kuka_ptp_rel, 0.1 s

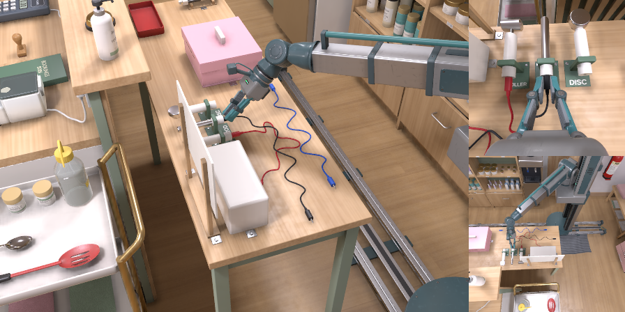R joints -44 80 119 133 37 -55 -62, 552 640 59, -1 67 -74, 100 2 0, 11. Torso joints 709. Camera -562 936 988, 70 -19 -69, -29 -96 -3

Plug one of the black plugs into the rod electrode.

PTP_REL {A1 -0.05, A2 -0.04, A3 0.1, A4 0.1, A5 -0.05, A6 0.04, A7 0.05}
GRIP(26.0)
